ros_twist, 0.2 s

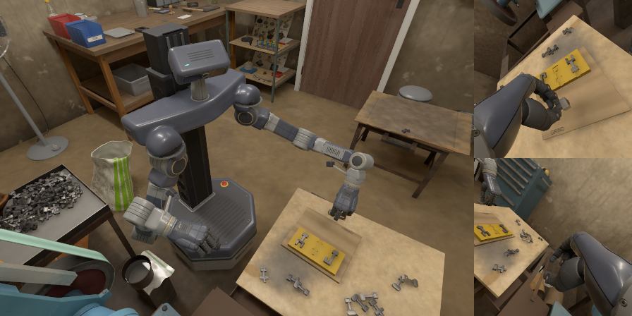R 387 -301 713, 42 21 -88, 79 39 47, 11, tips 15 29 124, 15 65 125, 6 44 74, -10 41 66, -21 39 59. L 580 192 555, 0 6 -100, -18 98 6, 7, tips 16 -36 123, 23 -57 125, 6 -60 125, -9 -41 59, -21 -38 54. Base. Camera 712 -522 1424, -51 53 -67, 73 68 -2

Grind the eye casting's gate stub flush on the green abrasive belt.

right_twist: {linear: {x: 0.000, y: 0.000, z: 0.000}, angular: {x: 0.00, y: 0.00, z: 0.00}}
right_gripper: {position: 0.011}
right_thumb: {thumb_x: 0.000, thumb_y: 0.000, thumb_z: 0.000}
right_index: {index_x: 0.000, index_y: 0.000, index_z: 0.000}
right_middle: {middle_x: 0.000, middle_y: 0.000, middle_z: 0.000}
right_ring: {ring_x: 0.000, ring_y: 0.000, ring_z: 0.000}
right_little: {little_x: 0.000, little_y: 0.000, little_z: 0.000}
left_twist: {linear: {x: -0.048, y: -0.083, z: 0.040}, angular: {x: 0.00, y: 0.02, z: 0.68}}
left_gripper: {position: 0.000}
left_thumb: {thumb_x: 0.000, thumb_y: 0.000, thumb_z: 0.000}
left_index: {index_x: 0.000, index_y: 0.000, index_z: 0.000}
left_middle: {middle_x: 0.000, middle_y: 0.000, middle_z: 0.000}
left_ring: {ring_x: 0.000, ring_y: 0.000, ring_z: 0.000}
left_little: {little_x: 0.000, little_y: 0.000, little_z: 0.000}
cmd_vel: {linear: {x: 0.000, y: 0.000}, angular: {z: 0.00}}
